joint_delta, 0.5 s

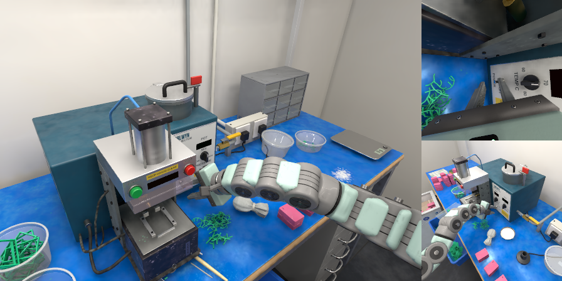R joints -21 3 28 25 36 -20 -63, 768 31 64, 78 10 -62, 61 8 79, 33. Torso joints 276. Base. Camera 292 429 620, 60 -61 -51, -70 -71 4

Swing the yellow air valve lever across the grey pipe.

R574487509536510484544467
